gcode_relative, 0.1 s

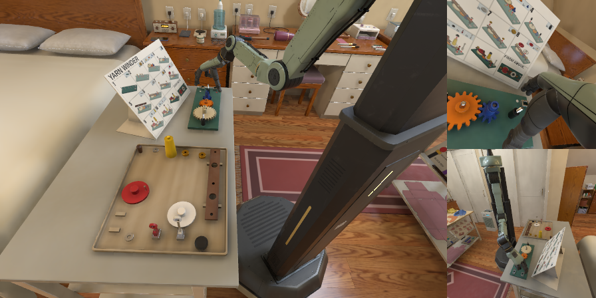R 679 106 65, 2 2 -100, 80 60 2, 115, tips 19 -14 147, 30 125 149, 8 125 150, -13 49 80. Base. Camera -282 526 630, 62 -35 -70, -45 -89 5

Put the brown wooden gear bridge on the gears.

G91 G1 X-7.1 Y6.5 Z3.0 A0.0 B0.0 C0.5 S112.9
M100 (thumb) -0.1 3.7 0.8
M100 (index) -0.1 -4.1 0.5
M100 (middle) -0.1 -3.2 -0.5
